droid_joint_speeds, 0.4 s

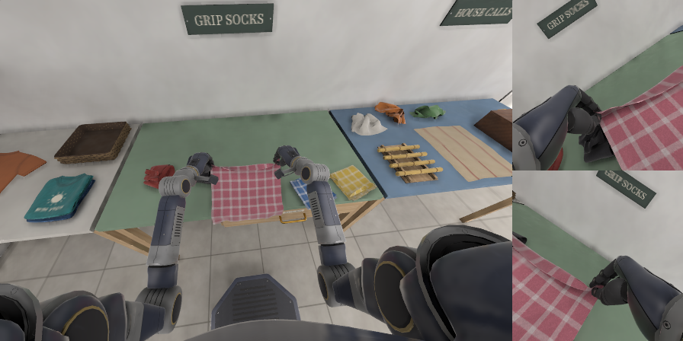R joints 18 12 -17 94 23 -46 -13, 585 -159 924, 39 20 -90, 90 13 42, 0, tips 13 42 124, 23 52 126, 6 51 126, -13 47 122, -28 49 109. L joints 14 12 -19 94 15 -45 -4, 586 126 925, 39 -19 -90, -90 13 -42, 0, tips 14 -52 120, 18 -58 126, 4 -51 124, -11 -46 120, -28 -51 110. Torso joints 637. Base. Camera 108 -9 1491, 61 -7 -79, -12 -99 0

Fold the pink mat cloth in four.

[-0.06, 0.24, -0.01, -0.45, 0.09, 0.23, -0.04, 1.00, 0.000, 0.000, 0.000, 0.000, 0.000, 0.000, 0.000, 0.000, 0.000, 0.000, 0.000, 0.000, 0.000, 0.000, 0.000, -0.05, 0.24, -0.01, -0.45, 0.07, 0.23, -0.01, 1.00, 0.000, 0.000, 0.000, 0.000, 0.000, 0.000, 0.000, 0.000, 0.000, 0.000, 0.000, 0.000, 0.000, 0.000, 0.000, 0.000, 0.000, 0.000, 0.000]
